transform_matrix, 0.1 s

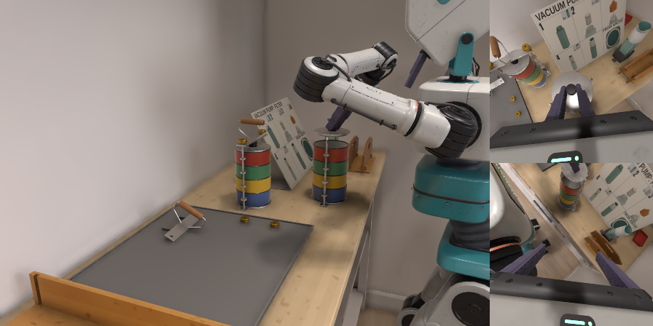R 198 -264 1198, 34 20 -92, 78 -61 15, 128. L 397 14 1107, 55 -14 -82, -25 -97 0, 25. Base. Camera -53 1204 1376, 53 -80 -30, -84 -55 -2
right matrix: 0.530 0.778 0.337 0.198 0.766 -0.610 0.203 -0.264 0.364 0.150 -0.919 1.198; gripper: 0.128
left matrix: 0.794 -0.252 0.553 0.397 -0.210 -0.968 -0.140 0.014 0.570 -0.004 -0.821 1.107; gripper: 0.025
base: 0.000 0.000 0.000

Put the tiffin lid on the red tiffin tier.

right matrix: 0.530 0.778 0.337 0.198 0.766 -0.610 0.203 -0.265 0.364 0.150 -0.919 1.198
left matrix: 0.791 -0.253 0.557 0.399 -0.211 -0.968 -0.139 0.014 0.574 -0.008 -0.819 1.086; gripper: 0.000
